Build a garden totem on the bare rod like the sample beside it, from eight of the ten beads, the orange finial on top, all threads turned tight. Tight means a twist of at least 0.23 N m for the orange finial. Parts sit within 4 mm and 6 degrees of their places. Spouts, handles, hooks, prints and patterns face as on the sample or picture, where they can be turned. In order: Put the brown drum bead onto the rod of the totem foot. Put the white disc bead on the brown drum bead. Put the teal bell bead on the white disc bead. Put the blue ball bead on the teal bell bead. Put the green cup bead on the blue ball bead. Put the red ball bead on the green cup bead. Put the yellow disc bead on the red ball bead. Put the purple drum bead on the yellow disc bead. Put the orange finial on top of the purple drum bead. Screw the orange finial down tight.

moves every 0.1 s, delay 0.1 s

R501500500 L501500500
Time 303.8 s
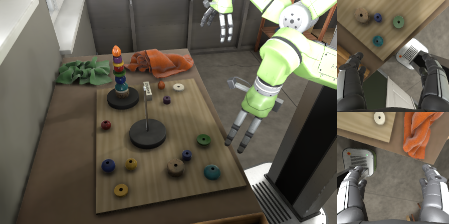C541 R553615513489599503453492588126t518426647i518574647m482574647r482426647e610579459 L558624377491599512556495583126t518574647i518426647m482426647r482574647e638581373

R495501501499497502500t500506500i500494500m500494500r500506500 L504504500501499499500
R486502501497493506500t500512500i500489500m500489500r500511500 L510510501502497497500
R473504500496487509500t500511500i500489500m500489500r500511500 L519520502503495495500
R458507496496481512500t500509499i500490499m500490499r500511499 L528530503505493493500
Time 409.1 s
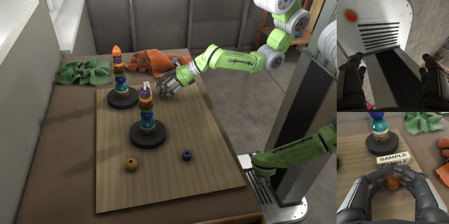C541 R496659470420560500501500600000t518492644i518507644m482522646r482479647e614640502 L609744430524582551480453586126t518574647i518426647m482426647r482574647e651641398

Rm500487496
Rt500497502i500504502m500496500r500504499
Rt500497501m500496499
hold
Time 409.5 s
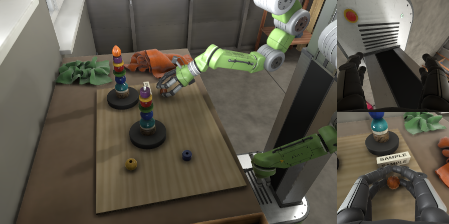C541 R496659470420560500501500600000t518492644i518506644m482522646r482479646e614640502 L609744430524582551480453586126t518574647i518426647m482426647r482574647e651641398

Rt500502499i500497499m500490497r500510497
R500496500t500506497i500492496m500486495r500514495
R500487500t500505498m500486496
R500476498500499500500
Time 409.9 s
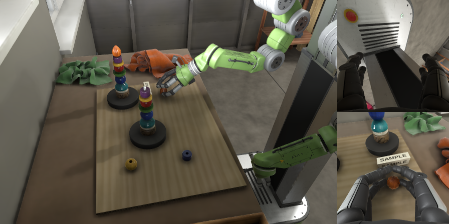C541 R497658470420560500501500600000t518493644i518506643m482522646r482479646e614640502 L609744430524582551480453586126t518574647i518426647m482426647r482574647e651641398

R499466494500497500500t500497502i500504502m500495499r500504499
R497460487500495500500m500496499
R496459479500492500500
R494459472500488500500t500502499i500498499m500491497r500509497
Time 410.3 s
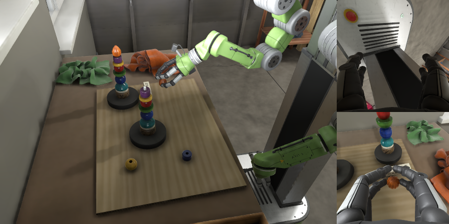C541 R496643466420560496495500600002t518490646i518508645m482522646r482479647e610638500 L609744430524582551480453586126t518574647i518426647m482426647r482574647e651641398

R493461466500486500500t500506497i500492496m500486495r500514495
R492461463500485500500t500505497
R492462463500484500500i500495498m500487496e468489482
R492462462500484500500t500497501i500504501m500496499r500505499e466488482
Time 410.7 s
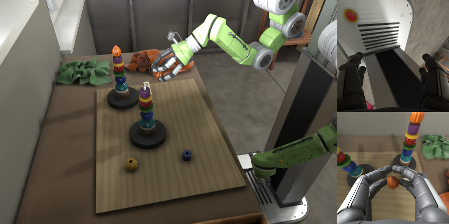C541 R493628453422560482477500597000t518493644i518506643m482521646r482479646e598634494 L609744430524582551480453586126t518574647i518426647m482426647r482574647e651641398

R492463462500484500500r500504499
R492465461499485500500i500504501
R492468461499486500500t500502500i500498500m500491498r500509498
R492472463500488500500t500505498i500492497m500486496r500514495
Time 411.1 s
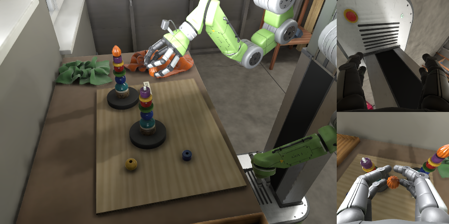C541 R489610433429560462453500588003t518490645i518509644m482522646r482479646e583627486 L609744430524582551480453586126t518574647i518426647m482426647r482574647e650641398

R493478466500490500500
R494486469499492500500m500487496
R494493470499495501500t500497501i500504501m500496499r500505499
R495498472i500504502r500504499
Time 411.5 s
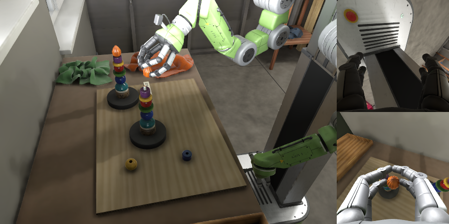C541 R486602418435560453441500581000t518493644i518506643m482522646r482479646e573619479 L609744430524582551480453586126t518574647i518426647m482426647r482574647e650641398

R496501476500499500500
R498502484t500502499i500498499m500491497r500509497
R499501493t500505498i500492497m500486496r500514496
Rt500505498
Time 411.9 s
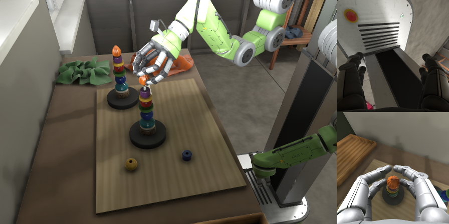C541 R484603409436560452440500580000t518491644i518508644m482522646r482479646e570617473 L609744430524582551480452586126t518574647i518426647m482426647r482574647e650641398

Ri500495498m500487496r500513496
Rt500497501i500504501m500496499r500505498
hold
Rr500505499
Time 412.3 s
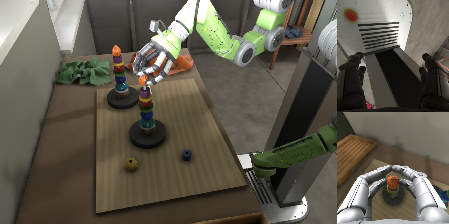C541 R484603409436560452440500580000t518491645i518507644m482522646r482479646e570617473 L609744430524582551480452586126t518574647i518426647m482426647r482574647e650641398

R502500501t500502499i500498499m500491497r500509497
Rt500506498i500493497m500486496r500514496
R501499501
Rt500503499m500487496
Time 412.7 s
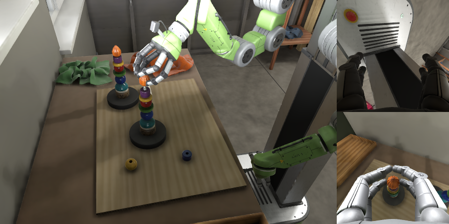C541 R485603409436560452440500580000t518493644i518506643m482522646r482479646e570617473 L609744430524582551480452586126t518574647i518426647m482426647r482574647e650641398

Rt500497502i500503502m500496499r500505499
Ri500504502r500504499
Rt500497501i500503501m500495499r500505498
R501500501t500502498i500496498m500490497r500510496
R501502500t500505497i500492496m500486495r500514495
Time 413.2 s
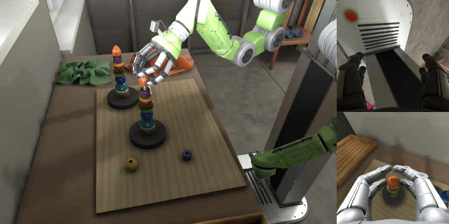C541 R485603409436560452440500580003t518490646i518509645m482522646r482479646e570617473 L609744430524582551480452586126t518574647i518426647m482426647r482574647e650641398

R501504499i500493497m500486496
R501504499
R500504500t500498501i500503501m500494499r500506499
R500504501t500497501i500504502m500496499r500504499
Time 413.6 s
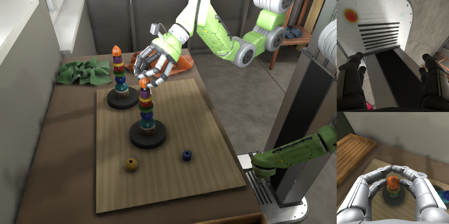C541 R485605408436560452440500580000t518492644i518505643m482522646r482480646e571618473 L609744430524582551480452586126t518574647i518426647m482426647r482574647e650641398

R501505501
R501505501t500501500i500499500m500492498r500508498
R501505501t500505498i500493497m500487496r500514496
Rm500486496
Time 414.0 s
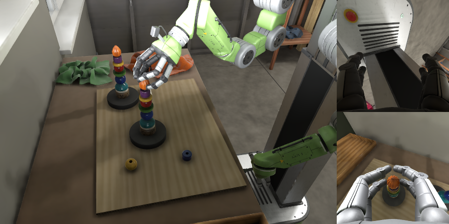C541 R485607408436560452440500580001t518491645i518508645m482522646r482479646e571619474 L609744430524582551480452586126t518574647i518426647m482426647r482574647e650641398

hold
R500500501500500500500t500497501i500504501m500495498r500504498
Rm500496499r500504499
hold
Ri500502501
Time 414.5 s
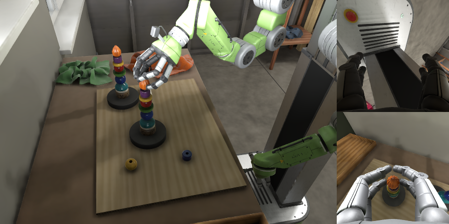C541 R485607408435559452440500580002t518490645i518508644m482522646r482479646e572619474 L609744430524582551480452586126t518574647i518426647m482426647r482574647e650641398

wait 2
Rt500503499i500496498m500491497r500510497
Ri500495498m500490497
Rt500495500i500504500m500496498r500504498
R501500502500500499500t500483502i500518503m500505500r500495500
Rt500478502i500524503m500510500r500490500
